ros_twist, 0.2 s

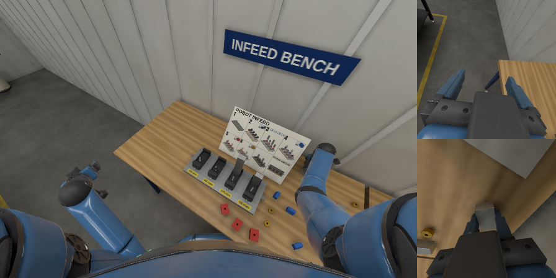R 483 -597 25, 0 -14 -99, 100 -1 0, 38. L 392 507 265, 58 55 -60, 71 -70 5, 94. Base. Camera 105 -2 851, 61 -2 -80, -3 -100 0

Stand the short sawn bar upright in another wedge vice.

right_twist: {linear: {x: 0.000, y: 0.000, z: 0.007}, angular: {x: 0.00, y: 0.00, z: 0.00}}
right_gripper: {position: 0.028}
left_twist: {linear: {x: 0.000, y: 0.000, z: 0.000}, angular: {x: 0.00, y: 0.00, z: 0.00}}
left_gripper: {position: 0.094}
cmd_vel: {linear: {x: 0.000, y: 0.000}, angular: {z: 0.00}}
